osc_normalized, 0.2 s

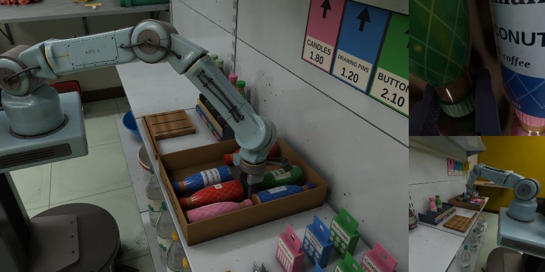R 578 -405 26, 0 -1 -100, -1 -100 1, 32. Camera 232 -980 641, 29 79 -54, 94 -35 -1

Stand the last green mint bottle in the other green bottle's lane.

[0.000, 0.000, 0.000, 0.000, 0.000, 0.000, 0.20]
